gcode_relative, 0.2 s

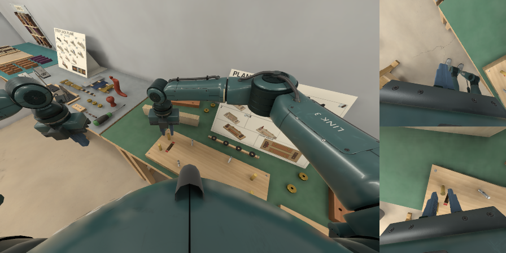R 455 96 78, 1 1 -100, 2 -100 -1, 26. L 366 380 131, 0 1 -100, 18 -98 -1, 0. Base. Head 0 49. Camera 107 0 511, 66 0 -75, 0 -100 0

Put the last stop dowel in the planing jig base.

T1 G91 G1 X-0.1 Y0.1 Z20.0 A0.1 B-0.1 C0.0 S25.9
